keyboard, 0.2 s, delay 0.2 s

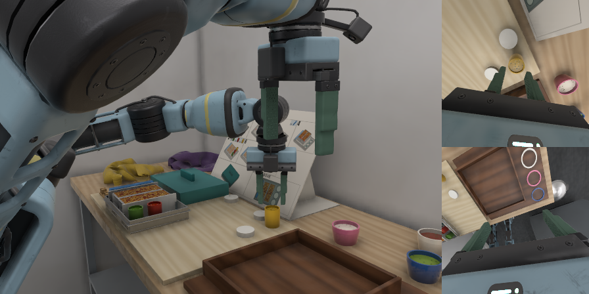R 93 85 464, 0 100 0, 39 0 -92, 110. L 111 295 813, 0 100 1, 98 0 -19, 41. Base. Camera 380, -1 20 98, 100 3 0

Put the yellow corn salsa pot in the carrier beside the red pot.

L> f9 w1 z11
